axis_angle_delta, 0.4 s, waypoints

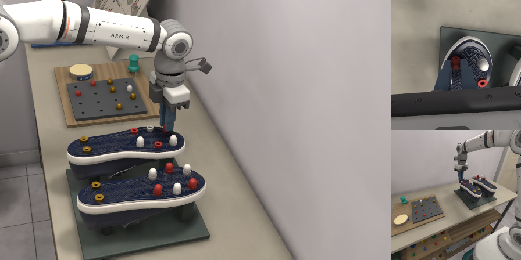R 590 69 935, 0 -1 -100, 21 -98 1, 14. Base. Camera 281 -868 1663, 30 74 -60, 95 -31 10

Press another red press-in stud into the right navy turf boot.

position: 0.2 -0.1 0.0; rotation: 0.97 -0.23 -0.11 0.3; gripper: 2.8
base: 0.0 0.0 0.0
